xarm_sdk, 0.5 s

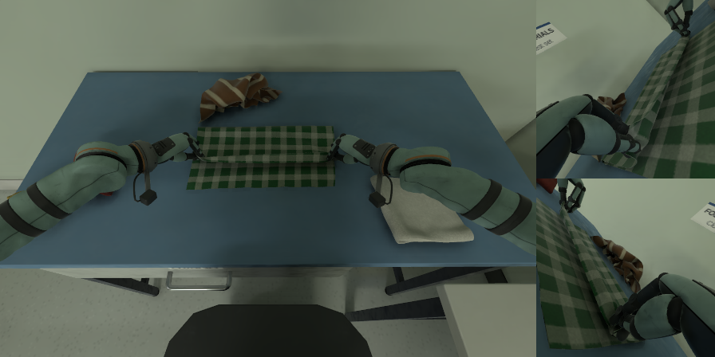R 510 -152 825, 33 29 -90, 67 60 44, 0, tips 12 46 101, 19 40 105, 4 31 101. L 513 168 826, 32 -30 -90, -65 62 -44, 0, tips 14 -38 105, 19 -44 106, 3 -38 105. Base. Head 0 48. Camera 166 0 1298, 52 0 -86, 0 -100 0
right.set_servo_cartesian([510.3, -152.3, 825.4, 153.9, 0.1, 131.8])
right.set_gripper_position(0)
right.move_thumb(11.7, 45.6, 100.6)
right.move_index(18.9, 40.2, 104.9)
right.move_middle(4.2, 31.3, 101.3)
left.set_servo_cartesian([513.4, 167.9, 825.8, -153.9, 0.2, -133.8])
left.set_gripper_position(0)
left.move_thumb(13.8, -38.4, 105.0)
left.move_index(18.9, -44.1, 106.1)
left.move_middle(3.4, -38.3, 104.6)
base.move(0.0, 0.0, 0.0)
head.move(0.0, 48.1)

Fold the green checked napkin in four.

right.set_servo_cartesian([495.0, -151.1, 822.9, 154.0, 0.0, 131.9])
right.move_thumb(17.0, 65.8, 88.1)
right.move_index(15.1, 19.9, 93.7)
right.move_middle(4.6, 27.8, 98.6)
left.set_servo_cartesian([499.4, 169.0, 823.8, -154.0, 0.1, -133.9])
left.move_thumb(17.7, -72.7, 85.9)
left.move_index(14.3, -19.5, 92.9)
left.move_middle(4.9, -27.8, 98.6)
